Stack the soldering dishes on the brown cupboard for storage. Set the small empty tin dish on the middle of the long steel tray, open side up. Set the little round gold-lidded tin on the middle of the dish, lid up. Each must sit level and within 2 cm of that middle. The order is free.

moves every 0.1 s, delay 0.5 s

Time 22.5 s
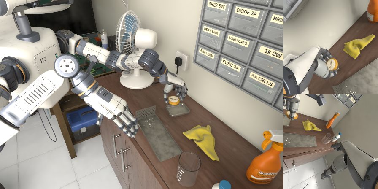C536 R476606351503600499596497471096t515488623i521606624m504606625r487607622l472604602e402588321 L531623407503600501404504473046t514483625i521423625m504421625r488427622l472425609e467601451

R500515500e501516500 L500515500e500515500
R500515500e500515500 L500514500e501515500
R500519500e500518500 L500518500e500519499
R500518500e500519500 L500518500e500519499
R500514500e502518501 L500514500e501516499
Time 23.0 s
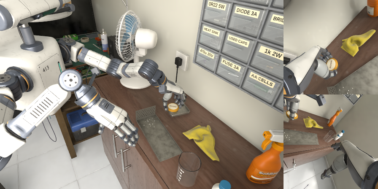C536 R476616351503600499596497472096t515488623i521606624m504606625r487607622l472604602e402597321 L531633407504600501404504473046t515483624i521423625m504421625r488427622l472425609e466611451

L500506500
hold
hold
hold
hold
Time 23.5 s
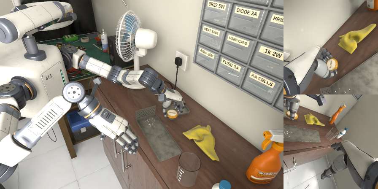C536 R476624351503600499596497472096t515488623i521606624m504606625r487607622l472604602e403607321 L531641407504600501404504472046t515483624i521423625m504421625r488427622l472425609e467620450

L505500509
L510500518
L514500524
L515500524
L514501524
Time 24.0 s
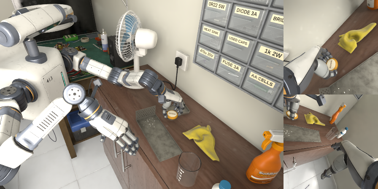C536 R476624351503600499596497472096t515488623i521606624m504606625r487607622l472604602e403607321 L531641407504600501404504473046t515483624i521423625m504421625r488427622l472425609e467620450

L512502522
L510505517
L508509513
L506512509
L503512505
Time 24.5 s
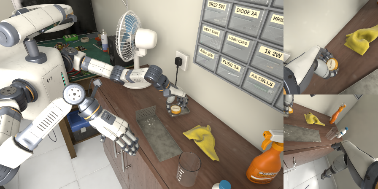C536 R476625351503600499596497472096t515488623i521606624m504606625r487607622l472604602e403607321 L537641418503600501404503473046t515483624i521423625m504421625r488427622l472425609e469621457

L501511502t499493499m501503500
L500508500
hold
L499502500
hold
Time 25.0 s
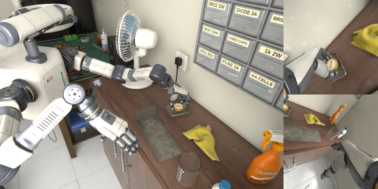C536 R476625351503600499596497472096t515488623i521606624m504606625r487607622l472604602e403607321 L541646425503600501404503473046t515483624i521423625m504421625r488427622l472425609e469623461

hold
L500502500t500495500
Lt500498500i500501500m500501500
Lt500501500i500499500m500499500r500499500l500499500
Lt500503500i500496500m500496500r500496500l500496500
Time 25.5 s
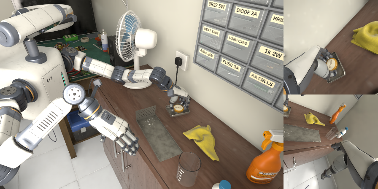C536 R476625351503600499596497472096t515488623i521606624m504606625r487607622l472604602e403607321 L541648425504600501404504473046t514483624i521423625m505421626r488427622l472425609e469624462

Lt500504500i500495500m500495500r500495500l500495500
hold
Lt500504500i500499500m499500500r500493500l500494500
Ll500495500
L500499500m500502500l500496500
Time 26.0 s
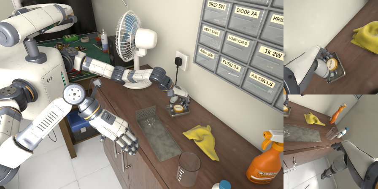C536 R476625351503600499596497472096t515488623i521606624m504606625r487607622l472604602e403607321 L541648425504600501404504473049t514484624i521421625m505419626r488426622l472424609e469625462

L500494500t501500500
L500489500
L500490501
L500493502
L500496502
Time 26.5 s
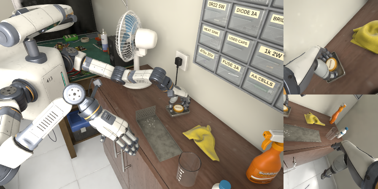C536 R476625351503600499596497472096t515488623i521606624m504606625r487607622l472604602e403607321 L541648425504600501404504472056t514489624i521418625m504417626r488417622l472416610e469625462

hold
hold
hold
L500501500t500512500i500488500m500488500r500488500l500490498
L500502500t500520500i500480500m500477500r500479500l500481493
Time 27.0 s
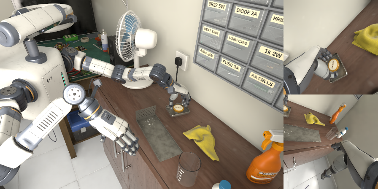C536 R476625351503600499596497472096t515488623i521606624m504606625r487607622l472604602e403607321 L541644425504600501404504473056t515489624i521418625m504418626r488417622l472416610e469623462

Lt500525496i500476497m500475498r500479498l500479491
L500501500t500517496i500484496r500485497
L501501500i500492497m500493498r500491498l499491494
L501502500t500503499l499496498
L500502500l499497498
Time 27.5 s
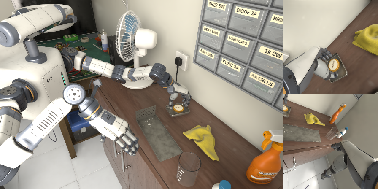C536 R476625351503600499596497472096t515488623i521606624m504606625r487607622l472604602e403607321 L541645425504600501404504473077t515499625i521407626m504407626r488406623l472405607e469623462

L499503500
L499506501l501500500
L499510501t500499500l501501501
L499511501
L500509500
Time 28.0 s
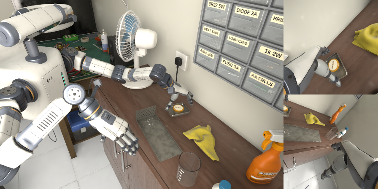C536 R476625351503600499596497472096t515488623i521606624m504606625r487607622l472604602e403607321 L541645425504600501404504473096t515516621i521391622m504391624r488389620l472392600e469623462

L500505500
Lt500501500
hold
hold
Lt502487503i500511503m500514502
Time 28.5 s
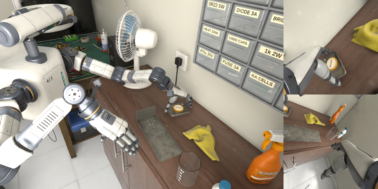C536 R476625351503600499596497472096t515488623i521606624m504606625r487607622l472604602e403607321 L541650426504600501404504473096t515515621i521391622m504391624r488389620l472392600e468626463

hold
Lt502488502i500510502m500512501
Lt501491502i500510502m500511500
Li500513502m499514500
Lt500489502i500514502m499514500
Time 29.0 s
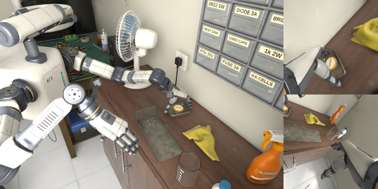C536 R476625351503600499596497472096t515488623i521606624m504606625r487607622l472604602e403607321 L541650426504600501404504473096t515516621i521391622m504391624r488389620l472392600e468626463

Lt500487503i500514502m499514500
Lt500483504i500514502m500514500
Lt500480504
hold
hold
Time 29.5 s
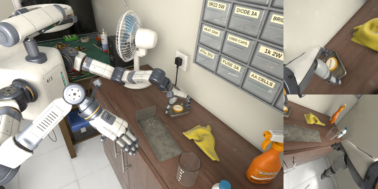C536 R476625351503600499596497472096t515488623i521606624m504606625r487607622l472604602e403607321 L541650426504600501404504472095t518513622i521403625m503403625r488389620l472392600e468626463

L501492498500502501500
L501484495500505501500
L497479487500511500500
L492481481500518500500
L488484475500525500500
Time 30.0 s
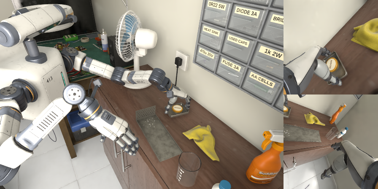C536 R476625351503600499596497472096t515488623i521606624m504606625r487607622l472604602e403607321 L541650426504600501404504473095t518515622i521404626m503405626r488389620l472392600e468626463

L485489473500528500500
L483492472500530500500e501501505
L483494472500530500500
L482496472500530500500
R500500500 L480497472499529500500
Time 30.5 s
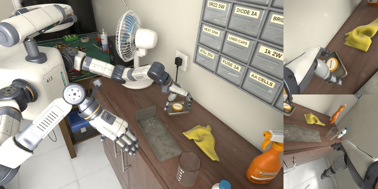C536 R476625351503600499596497472096t515488623i521606624m504606625r487607622l472604602e403607321 L538641418503600500400503498095t519514622i521404626m503404626r488389620l472392600e469623462

L479500473499529501500
L479501473499530500500
L479502475500529500500
L479504475500528500500
L480506479500523500500
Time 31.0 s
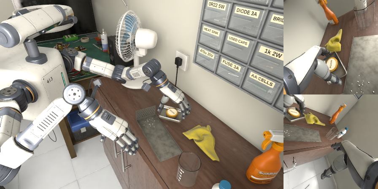C536 R476625351503600499596497472096t515488623i521606624m504606625r487607622l472604602e403608321 L528639403503600499414503551095t519514622i521404626m503404626r488389620l472392600e469624462

L482507485500518500500
L486508491500512500500
L489508496500507501500
L494505499
L498501500
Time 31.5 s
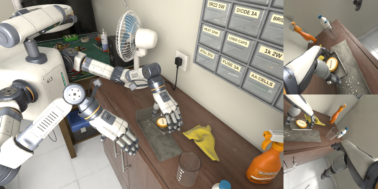C536 R476625351503600499596497472096t515488623i521606624m504606625r487607622l472604602e403608321 L517640389502600497451503587095t519514622i521404626m503404626r488389620l472392600e468624458

L500500500
hold
hold
hold
L501504498500502500500
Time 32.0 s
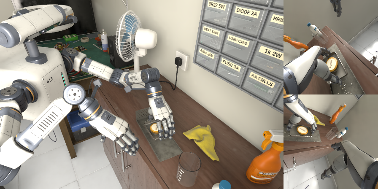C536 R476625351503600499596497472096t515488623i521606624m504606625r487607622l472604602e403608321 L512643387501600497463503593095t519514622i521404626m503404626r488389620l472392600e467626457

L502509496500503500500
L502512496500503500500
L501511498
L500509499
L500507500
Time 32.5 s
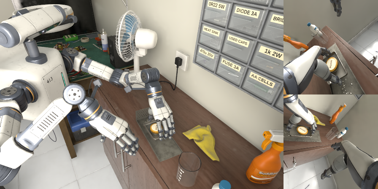C536 R476625351503600499596497472096t515488623i521606624m504606625r487607622l472604602e403608321 L512644387501600497463503593095t519514622i521404626m503404626r488389620l472392600e467626457

hold
hold
Lt499485504i500502500m501501500
L500501500500500500500t500495501i500501500m500501500
Lt500501500i500499500m500499500r500499499l500499499
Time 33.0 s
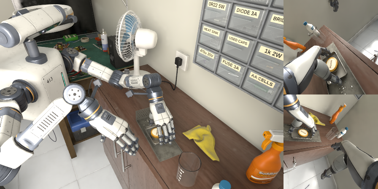C536 R476625351503600499596497472096t515488623i521606624m504606625r487607622l472604602e403608321 L513649385501600497466503594095t519514622i521404626m503404626r488389620l472392600e466628456

L500501500t500504499i500499501m499499500r500496498l500497498
Lt500505498i500497500m500496500r500494496l500495496
Lt498508496i500489497m500486498r500492495l500493494
Lt497501498m501488497r500497498l500498499
Lt497498500i500493497r500503502l499502501
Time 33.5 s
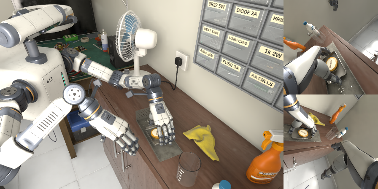C536 R476625351503600499596497472096t515488623i521606624m504606625r487607622l472604602e403608321 L513650385501600497466504594096t519515622i521401625m504402626r488389620l472392600e466628456

Lt498495502m500499499r500507504l499504503
hold
L500499500t500499500
L500494500t500499500
L500486500
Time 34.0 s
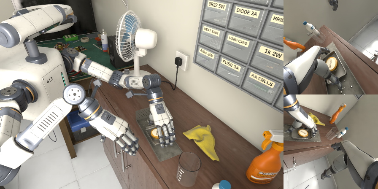C536 R476625351503600499596497472096t515488623i521606624m504606625r487607622l472604602e403608321 L513650385501600497466503594096t516520620i521390623m504389623r488383616l472388597e466628457

L499477500
L498470501
L493464503
L488465505
L485471507
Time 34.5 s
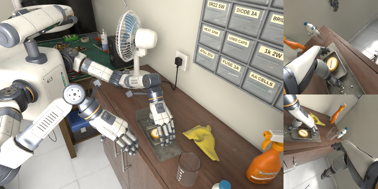C536 R476625351503600499596497472096t515488623i521606624m504606625r487607622l472604602e403608321 L513647386501600497466503594096t515516621i521390622m504390623r488389619l472392599e467627456

L484478508e504493510
L487487507e504494512
L491493505e503495511
L495498502e501499504
hold
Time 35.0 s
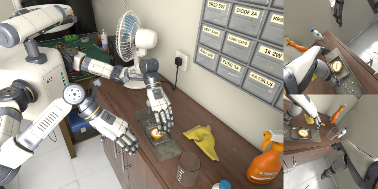C536 R476625351503600499596497472096t515488623i521606624m504606625r487607622l472604602e403608321 L508630388501600497466504594096t515516621i521390622m504390623r488389619l472392599e469620456

hold
hold
hold
hold
hold
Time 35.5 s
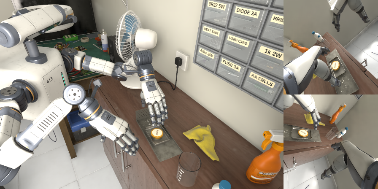C536 R476625351503600499596497472096t515488623i521606624m504606625r487607622l472604602e403608321 L504626390501600497466504594096t515516621i521390622m504390623r488389619l472392599e470619460

hold
hold
hold
hold
hold
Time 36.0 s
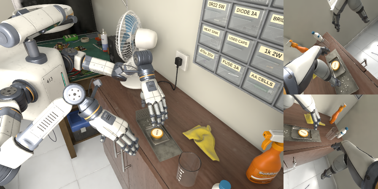C536 R476625351503600499596497472096t515488623i521606624m504606625r487607622l472604602e403608321 L504626390501600497466503594096t515516621i521390622m504390623r488389619l472392599e470619460

hold
hold
hold
hold
hold
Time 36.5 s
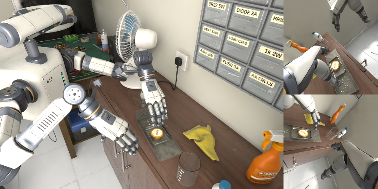C536 R476625351503600499596497472096t515488623i521606624m504606625r487607622l472604602e403608321 L504626390501600497466503594096t515516621i521390622m504390623r488389619l472392599e470619460

hold
hold
hold
hold
hold
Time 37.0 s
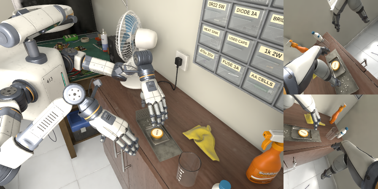C536 R476625351503600499596497472096t515488623i521606624m504606625r487607622l472604602e403608321 L504626390501600497466503594096t515516621i521390622m504390623r488389619l472392599e470619460

done
